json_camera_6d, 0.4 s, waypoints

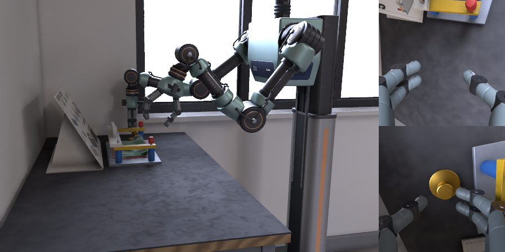R -263 5 1845, 0 98 19, 10 19 -98, 40, tips 0 -29 145, 12 28 146, -12 28 146. L -107 -26 1327, -42 90 12, 85 34 41, 59, tips 0 39 146, 12 -38 146, -12 -38 147. Base. Camera 426, 1 -98 -19
{"right": {"position": [-0.263, 0.005, 1.845], "rotation": [0.995, -0.015, 0.101, 0.102, 0.193, -0.976], "gripper": 0.040, "thumb": [0.000, -0.029, 0.145], "index": [0.012, 0.028, 0.146], "middle": [-0.012, 0.028, 0.146]}, "left": {"position": [-0.107, -0.026, 1.327], "rotation": [-0.326, -0.275, 0.904, 0.848, 0.339, 0.409], "gripper": 0.059, "thumb": [0.000, 0.039, 0.146], "index": [0.012, -0.038, 0.146], "middle": [-0.012, -0.038, 0.147]}, "base": [0.000, 0.000, 0.000]}

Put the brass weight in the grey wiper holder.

{"right": {"position": [-0.256, 0.012, 1.845], "rotation": [0.996, -0.015, 0.092, 0.093, 0.193, -0.977], "gripper": 0.041, "thumb": [0.000, -0.030, 0.145], "index": [0.012, 0.028, 0.147], "middle": [-0.012, 0.028, 0.146]}, "left": {"position": [-0.107, -0.026, 1.327], "rotation": [-0.326, -0.276, 0.904, 0.848, 0.338, 0.409], "gripper": 0.060, "thumb": [0.000, 0.039, 0.146], "index": [0.012, -0.038, 0.146], "middle": [-0.012, -0.038, 0.147]}, "base": [0.000, 0.000, 0.000]}
